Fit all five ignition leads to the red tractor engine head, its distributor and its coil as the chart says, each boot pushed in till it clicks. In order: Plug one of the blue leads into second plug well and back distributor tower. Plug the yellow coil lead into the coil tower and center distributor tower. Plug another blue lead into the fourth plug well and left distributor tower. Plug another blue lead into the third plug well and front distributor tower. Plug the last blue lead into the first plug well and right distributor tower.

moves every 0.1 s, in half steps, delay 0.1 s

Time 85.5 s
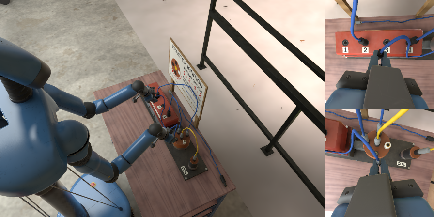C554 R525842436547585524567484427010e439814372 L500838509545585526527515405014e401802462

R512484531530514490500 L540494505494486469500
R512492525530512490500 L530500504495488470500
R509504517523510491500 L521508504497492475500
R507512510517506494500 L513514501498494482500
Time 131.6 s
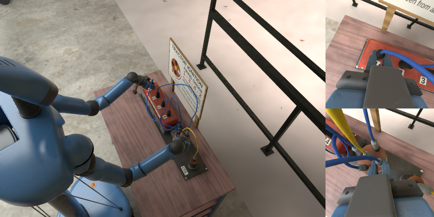C554 R542850437529576558589501455016e457832373 L493849548554576537556500417021e401819478

L501562504
R504504504 L501558501
L501546501
hold
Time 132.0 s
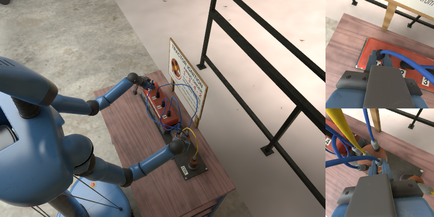C554 R542850437529576558589501455016e457831373 L493851548553576536556500417021e401818479

hold
R501502501499500501500 L500532503496500504500
R499500501 L499516501497500503500
R499496499500500500500 L500504500499500501500
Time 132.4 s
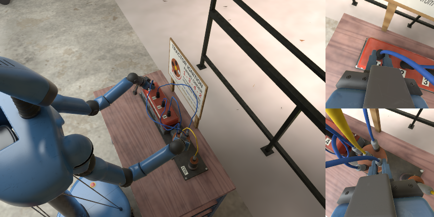C554 R542850437529576558589501455016e457832373 L493851548554576536556500417021e401819478

R499494499 L499494499500500500500
R499492499 L499492499
hold
hold
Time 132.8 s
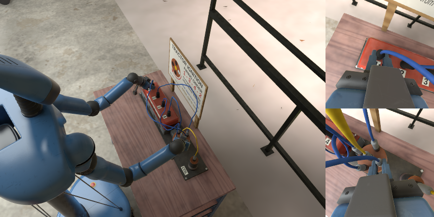C554 R542850437528577558589501455016e456832373 L493851548553576536556500417021e400820478

R499496499501500499510 L499496499500500500510
R499496499501500499509 L499496499500500500509
R497494494 L494494497
R496488490 L490488493499500499500
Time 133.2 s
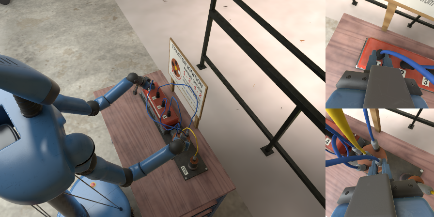C554 R542850437529576558589501455016e456832373 L493851548553576536556500417021e400819478

R490482482 L481478487496500496500
R484484476 L473480482490498493500
R484486473 L470478479482496490500
R486490472 L466478478474498486500
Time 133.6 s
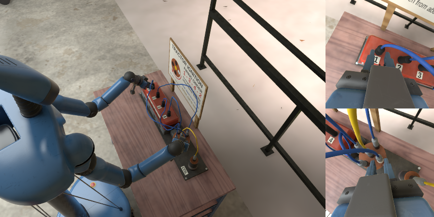C554 R540846433529576558589500455025e455832371 L489846546556576533557493418030e397821477

R484492470 L462470479470498482500
R484494470 L456464482470496482500
R484494470 L452454486476496485500
R484494470 L448452488483498492500
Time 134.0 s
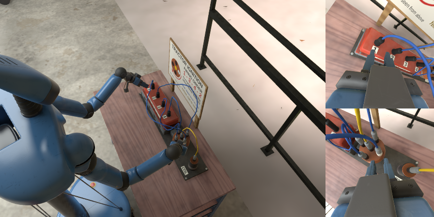C554 R537845426529576558589501455025e452834369 L480839541565573518557469424030e391825477

R484494470 L456460493497500500500
R487496470500500500530 L467476496510502507500
R487496470 L482494496521504513500
R484496470 L493508496530504518525
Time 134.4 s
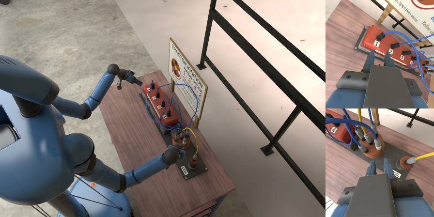C554 R534843419529576558589500455025e449835366 L471832540565574519557470423030e386827477

R484496470 L498522490530504518500
R487496470 L498532484526504517500
R487496473 L494536477521502513500
R487496479 L490536470513502507500
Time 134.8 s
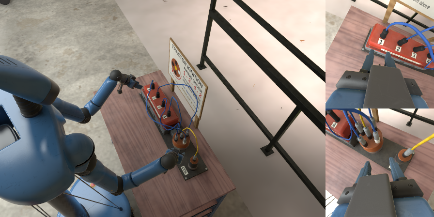C554 R531842413529576558589500455055e446836364 L471837537556576533557494418041e386829471

R490496485 L488528472506502503500
R496498490 L490516479501500501500
R499500496 L493508490
hold
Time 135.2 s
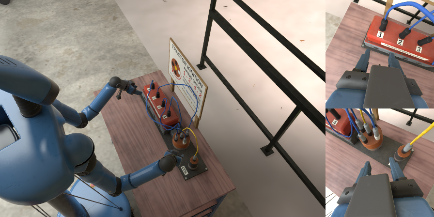C554 R529842410529576558589500455055e444837363 L468842532554576536556499417055e382832465

R500500500
hold
L500498500
hold
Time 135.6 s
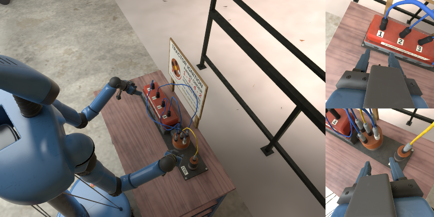C554 R529842410529576558589501455055e444837362 L468843532554576536556499417055e382833464

hold
hold
hold
hold
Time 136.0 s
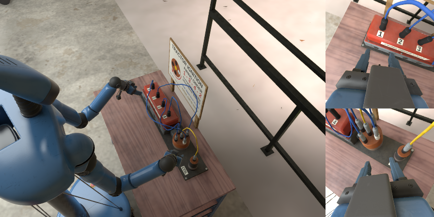C554 R529842410529576558589501455055e444837362 L468843532554576536556499417055e382833464

hold
hold
hold
hold
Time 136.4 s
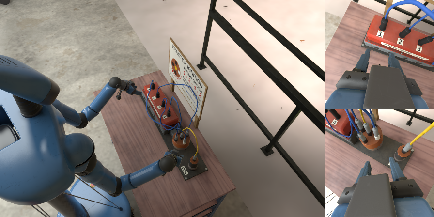C554 R529842410529576558589501455055e444837362 L468843532554576536556499417055e382833464

done
